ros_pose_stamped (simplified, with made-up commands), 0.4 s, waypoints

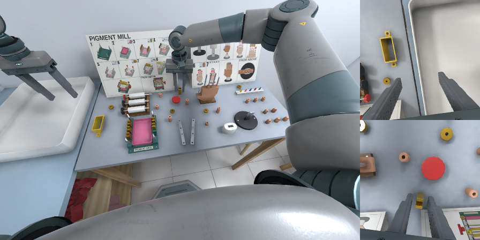R 661 -113 35, 0 -1 -100, 22 98 -1, 32. L 583 399 147, 1 0 -100, 2 100 0, 80. Camera 127 -12 499, 56 -11 -82, -19 -98 0
right_pose: {position: {x: 0.6612, y: -0.1129, z: 0.0348}, orientation: {x: 0.110, y: 0.994, z: -0.003, w: 0.001}}
right_gripper: {position: 0.0318}
left_pose: {position: {x: 0.5830, y: 0.3988, z: 0.1474}, orientation: {x: 0.011, y: 1.000, z: -0.002, w: 0.003}}
left_gripper: {position: 0.0798}

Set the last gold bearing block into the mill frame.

right_pose: {position: {x: 0.6610, y: -0.1136, z: 0.0286}, orientation: {x: 0.110, y: 0.994, z: 0.002, w: 0.002}}
right_gripper: {position: 0.0000}
left_pose: {position: {x: 0.5821, y: 0.3996, z: 0.1470}, orientation: {x: 0.007, y: 1.000, z: 0.000, w: -0.001}}
